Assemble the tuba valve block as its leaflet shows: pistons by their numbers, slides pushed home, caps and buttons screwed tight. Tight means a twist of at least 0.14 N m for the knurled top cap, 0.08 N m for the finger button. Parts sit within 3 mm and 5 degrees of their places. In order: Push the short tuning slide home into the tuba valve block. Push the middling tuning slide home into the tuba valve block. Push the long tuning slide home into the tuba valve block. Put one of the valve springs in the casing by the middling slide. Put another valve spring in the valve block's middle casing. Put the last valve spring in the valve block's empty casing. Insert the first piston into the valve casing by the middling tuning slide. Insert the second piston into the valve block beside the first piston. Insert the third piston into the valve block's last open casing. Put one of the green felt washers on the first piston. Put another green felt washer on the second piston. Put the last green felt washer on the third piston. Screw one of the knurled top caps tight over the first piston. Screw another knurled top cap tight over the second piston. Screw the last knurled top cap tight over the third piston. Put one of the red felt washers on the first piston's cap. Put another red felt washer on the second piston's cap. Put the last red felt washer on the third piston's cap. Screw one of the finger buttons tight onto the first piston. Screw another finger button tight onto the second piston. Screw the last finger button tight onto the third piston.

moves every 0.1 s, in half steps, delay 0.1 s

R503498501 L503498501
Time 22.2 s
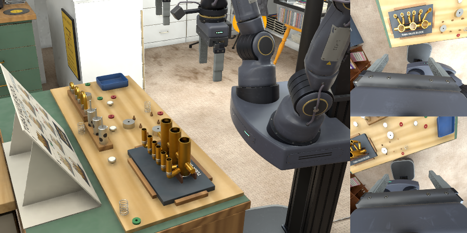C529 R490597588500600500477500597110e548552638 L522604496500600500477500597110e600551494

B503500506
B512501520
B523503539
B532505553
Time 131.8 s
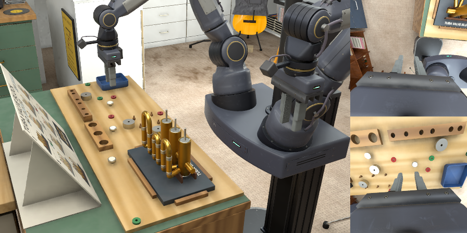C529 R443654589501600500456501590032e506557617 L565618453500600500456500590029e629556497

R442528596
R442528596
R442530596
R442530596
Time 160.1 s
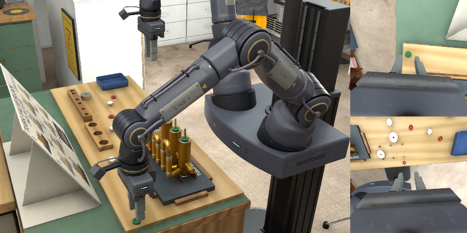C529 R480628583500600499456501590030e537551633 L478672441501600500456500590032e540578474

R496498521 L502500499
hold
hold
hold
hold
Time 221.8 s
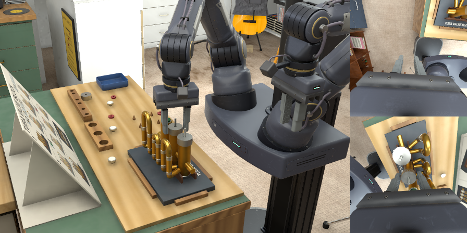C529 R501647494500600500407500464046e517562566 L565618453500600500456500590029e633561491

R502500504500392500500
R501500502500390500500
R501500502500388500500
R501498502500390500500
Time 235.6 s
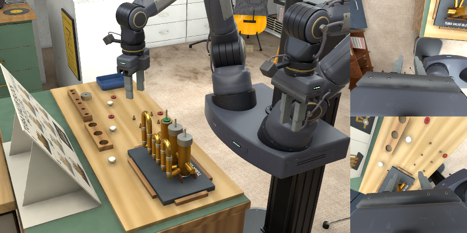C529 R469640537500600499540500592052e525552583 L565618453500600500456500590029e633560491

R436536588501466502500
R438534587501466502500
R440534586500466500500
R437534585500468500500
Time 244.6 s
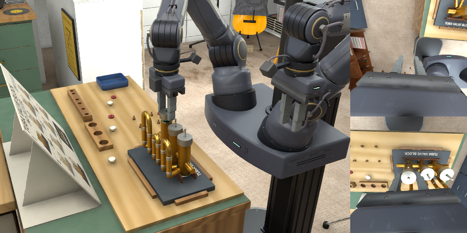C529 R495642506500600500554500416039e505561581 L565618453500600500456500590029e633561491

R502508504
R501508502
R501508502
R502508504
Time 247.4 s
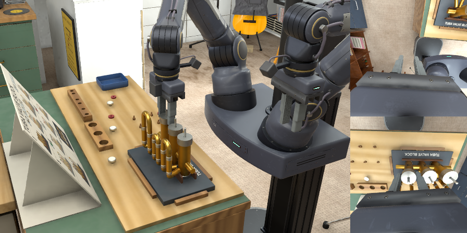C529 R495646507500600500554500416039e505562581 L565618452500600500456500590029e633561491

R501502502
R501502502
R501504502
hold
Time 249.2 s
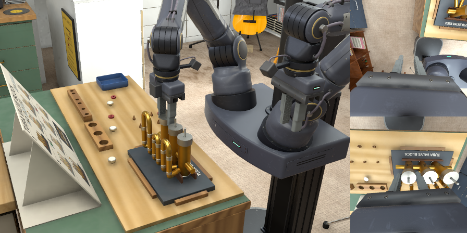C529 R495646507500600500554500416039e504562580 L565618453500600500456500590029e633561491

R503502501
R502502499
hold
R500502500500500500500
R498502501
hold
R498504501
R496504502
R495502504
R498502505
hold
R499504507
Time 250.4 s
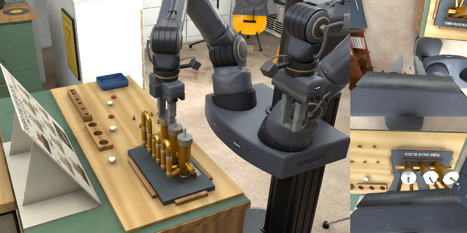C529 R495646507500600500554500416039e504562580 L565618452500600500456500590029e633561491

hold
R501504508
R503502507
hold
R503504507
R505504506
R506504504
R502498504500500500500
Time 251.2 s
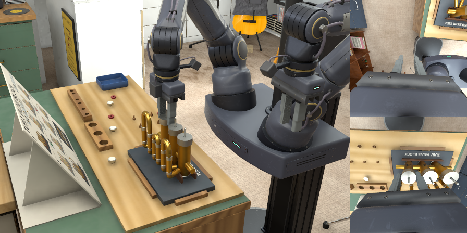C529 R495646507499600500554500416039e504562581 L564618453500600500456500590029e633561491

hold
hold
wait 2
R502500504500538500500
R502500504499578498500
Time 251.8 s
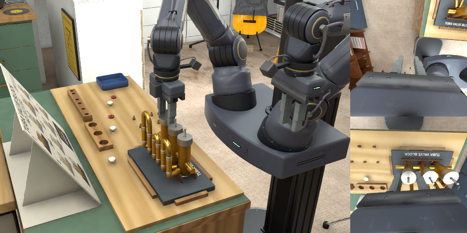C529 R495646507500600500552500415039e504562580 L565618453500600500456500590029e633561491

R502500504499602498500
R502500504500608500500
R502500504500614500500
R502500504500612500500
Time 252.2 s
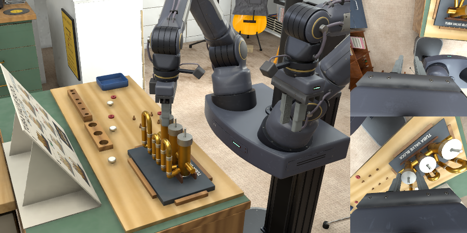C529 R495646507500600500481500402039e509560579 L565618453500600500456500590029e633561491

R502500504500612500500
R502502504500614500500
R502502504500614500500
R502502504500614500500e535492484
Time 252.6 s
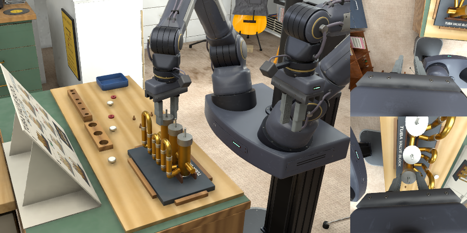C529 R495646507500600500415500447039e514558577 L565618453500600500456500590029e633561491

R502502504500610500500
R502502504500614500500
R502502504500612500500
R502502504500612500500
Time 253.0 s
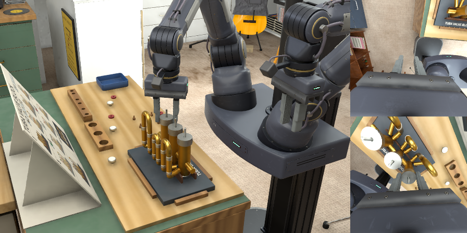C529 R495646507500600500403500525039e521556574 L565618452500600500456500590029e633561491

R502502504500610500500
R503502503500612500500
R503502503500612500500
R503502503500612500500e540502478
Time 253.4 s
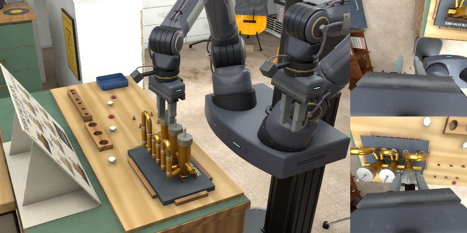C529 R495646507500600500451500587039e527556571 L565618453500600500456500590029e633561491

R503502503500610500500
R503502503500614500500
R503502503500612500500
R503502503500610500500
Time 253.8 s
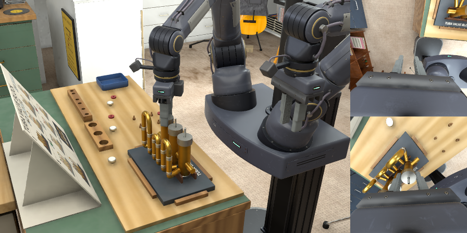C529 R495646507500600500531500595039e535556567 L565618453500600500456500590029e633561491

R503502503500604500500
R503502503500594500500
R503502503500558500500
R503502501500520500500
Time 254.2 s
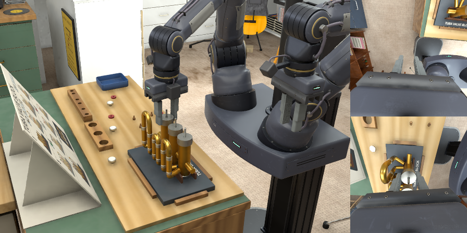C529 R495646507500600500585500552039e541558562 L565618452500600500456500590029e633561491

hold
hold
R501498502500500500500
hold
hold
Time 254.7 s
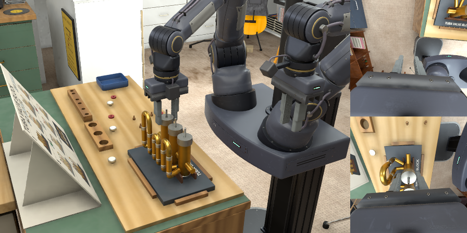C529 R495646507500600500587500549039e542558562 L565618453500600500456500590029e633561491

hold
R501498502500500500500
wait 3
R501498502500500500510
R501498502500500500507
hold
hold
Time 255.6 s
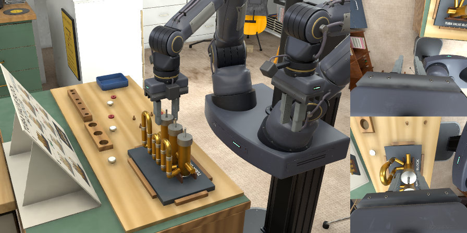C529 R495646507500600500587500548048e542558562 L565618453500600500456500590029e633561491

R500500504
R500500504500472500500
R502500504500430500500
R503498503500402500500
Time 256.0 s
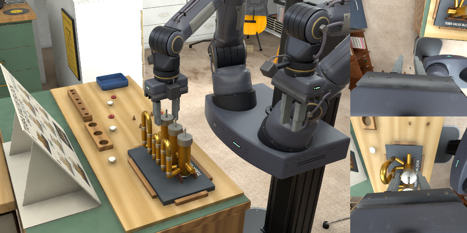C529 R495647507500600500580500560046e541558562 L565618453500600500456500590029e633561491

R501498502500392500500
R501498502499388498500
R501498502499388498500
R502498504500392500500
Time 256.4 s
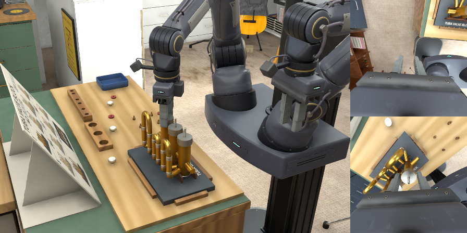C529 R495646507500600500514500599046e534556567 L565618453500600500456500590029e633561491

R502498504500392500500
R502500504500388500500
R499500503500390500500
R501500502500388500500e473502514
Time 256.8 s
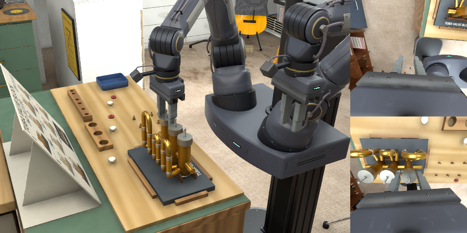C529 R495647507500600500438500579046e527556571 L565618452500600500456500590029e633561491

R501498502500392500500
R502498504500390500500
R500498504499390498500
R502498504499388498500
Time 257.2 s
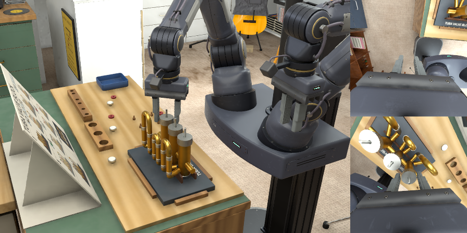C529 R495647507500600500401500511046e521557574 L565618452500600500456500590029e633561491

R501498502498390501500
R501498502498392501500
R502500504500390500500
R502500504500390500500e477508508
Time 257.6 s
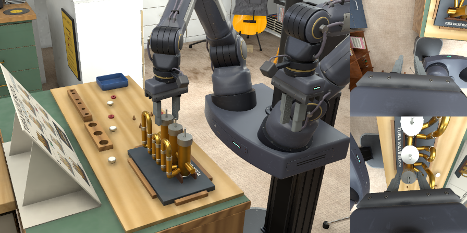C529 R495646507500600500423500436046e514558577 L565618452500600500456500590029e633561491

R502500504500390500500
R501498502500390500500
R501498502500390500500
R501498502500400500500
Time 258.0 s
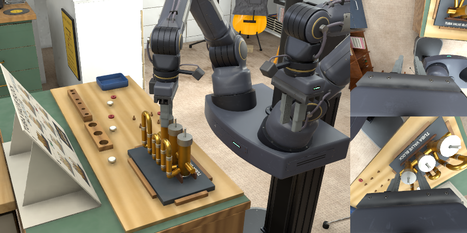C529 R495646507500600500493500400046e509560579 L565618453500600500456500590029e633561491

R502498504500412500500
R502498504498432501500
R502500504498456501485
R501500502500478500500
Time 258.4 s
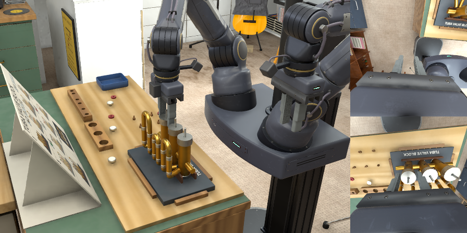C529 R495646507500600500548500413046e504562580 L565618453500600500456500590029e633561491

hold
R501498502500498500500
hold
hold
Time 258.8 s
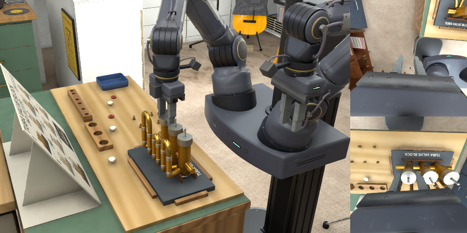C529 R495647507500600501554501416039e503563580 L565618453500600500456500590029e633561491

hold
R501498502498526501500
R501498502498562501500
R501498502500592500500
R501498502500606500500
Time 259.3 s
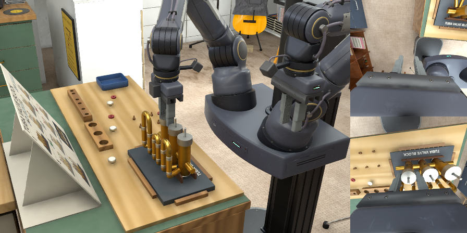C529 R495647507500600500536501407039e505562580 L565618453500600500456500590029e633561491

R501498502498612501500
R501498502498612501500e534486489
R501500502500612500500
R501500502500610500500
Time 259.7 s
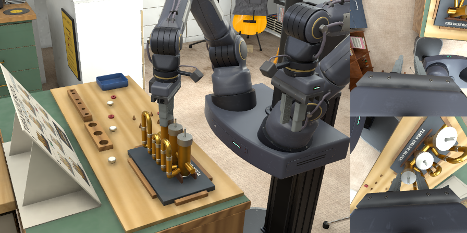C529 R495647507500600500459500409039e511559578 L565618453500600500456500590029e633561491

R501500502498612501500
R502500504500612500500
R502500504500612500500
R502500504500610500500
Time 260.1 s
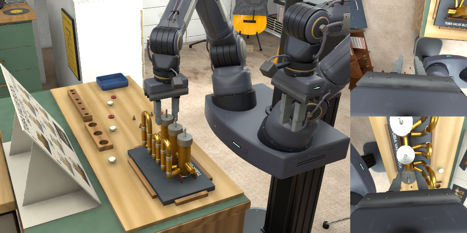C529 R495647507501600500405500468039e516558576 L565618453500600500456500590029e633561491

R502500504500610500500
R502500504500610500500
R502500504500610500500
R502500504500614500500e539498478
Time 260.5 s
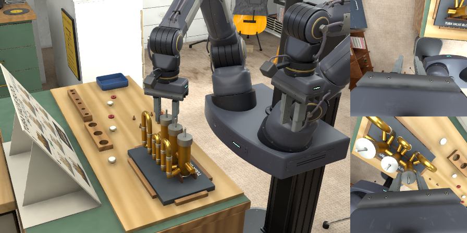C529 R495647507500600500411500545039e522556573 L565618452500600500456500590029e633561491

R503500503500614500500
R503500503502610499500
R503500503502612499500
R503500503500612500500
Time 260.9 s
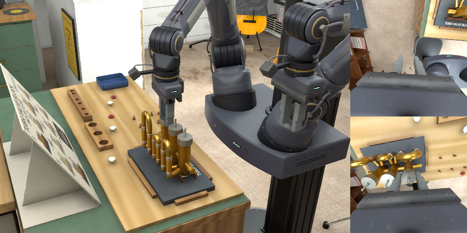C529 R495647507500600500472500596039e530556569 L565618453500600500456500590029e633561491

R503500503500612500500
R503500503500610500500
R503500503500606500500
R503500501500600500500
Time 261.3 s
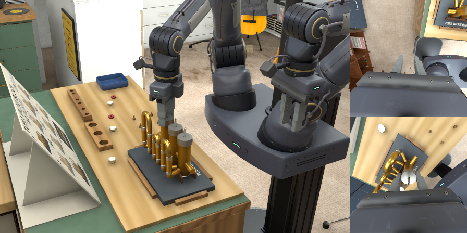C529 R495647507500600500551500586038e537557565 L565618453500600500456500590029e633561491

R503500501500572500500
R503500501500536500500
hold
hold
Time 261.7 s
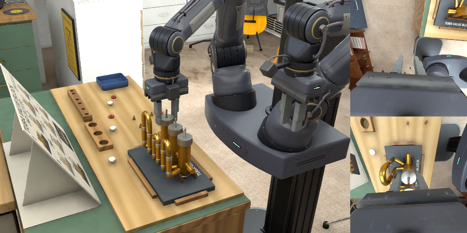C529 R495647507500600500587500549038e541558562 L565618453500600500456500590029e633561491

R503500501500498500510
R503500501500498500508
hold
hold
hold
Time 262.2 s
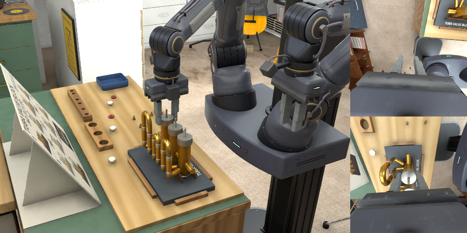C529 R495647507500600500587500549045e542558562 L565618453500600500456500590029e633561491

hold
R500498504500490500500
R500498504500452500500
R500498504500414500500e476494515
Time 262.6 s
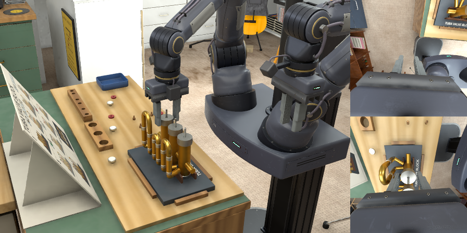C529 R495647507500600500584500555047e541558562 L565618453500600500456500590029e633561491

R499498503499396498500
R501498502500390500500
R501498502500392500500
R503498503500390500500
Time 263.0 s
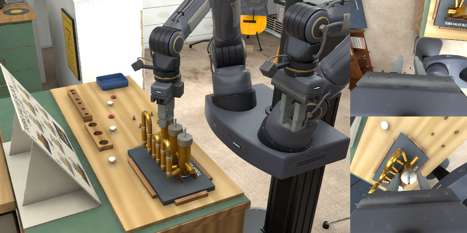C529 R495647507500600500524500597047e535557566 L565618453500600500456500590029e633561491

R501498502500388500500
R501498502500390500500
R501498502500388500500
R500498504500390500500
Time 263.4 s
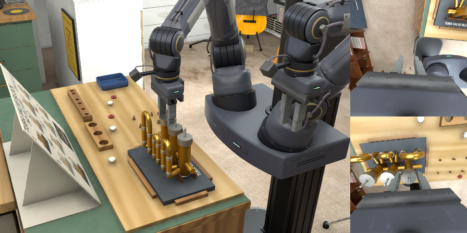C529 R495647506500600500446500584047e528556570 L565618453500600500456500590029e633561491

R500500504500392500500e474502511
R502500504500390500500
R503498503500390500500
R502498504500390500500
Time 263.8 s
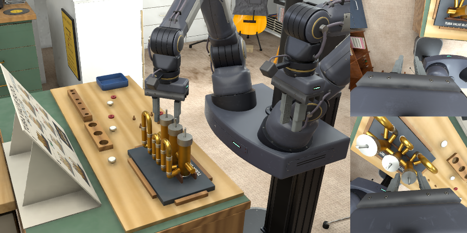C529 R495647507500600500402500521047e522557573 L565618452500600500456500590029e633561491

R499498503500390500500
R499500503500388500500
R501500502500388500500
R502498504500390500500
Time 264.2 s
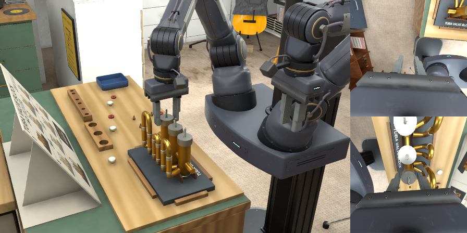C529 R495647507500600500417500444047e515558576 L565618452500600500456500590029e633561491

R502498504500388500500
R500498504500388500500
R501500502500390500500
R501500502500392500500e479508507
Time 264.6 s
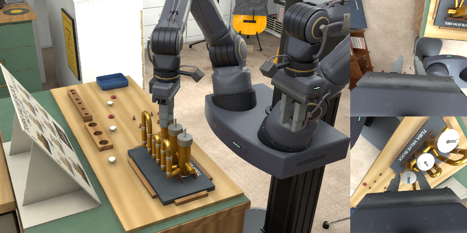C529 R495647507500600501483500401047e509560578 L565618453500600500456500590029e633561491

R502498504500404500500
R502498504499422498500
R501498502499444498500
R501500502498466501484
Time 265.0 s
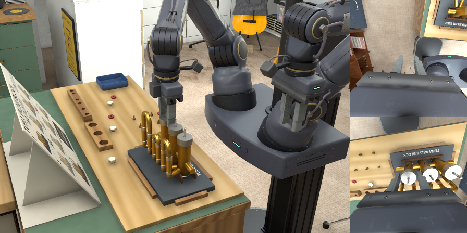C529 R495647507500600500545500411047e505562580 L565618453500600500456500590029e633561491

hold
R502498504500498500500
hold
hold
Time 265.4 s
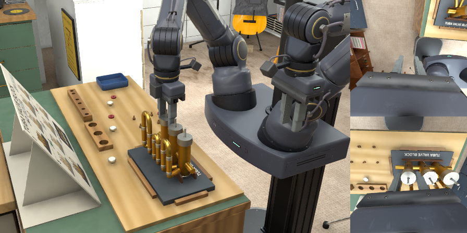C529 R495647507500600500554500416038e503562580 L565618453500600500456500590029e633561491

hold
R501498502500508500500
R501500502500542500500
R501500502500578500500
